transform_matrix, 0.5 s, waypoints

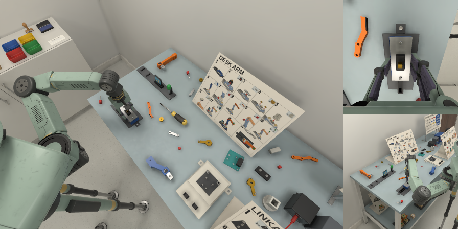R 544 -82 49, 2 -1 -100, -84 55 -2, 47. Base. Camera 177 -476 795, 47 18 -86, 27 -96 -5
matrix: -0.545 -0.838 0.016 0.544 -0.838 0.545 -0.007 -0.082 -0.003 -0.017 -1.000 0.049; gripper: 0.047
base: 0.000 0.000 0.000

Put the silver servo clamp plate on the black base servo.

matrix: -0.545 -0.838 0.015 0.544 -0.838 0.545 -0.006 -0.082 -0.003 -0.016 -1.000 0.049; gripper: 0.058
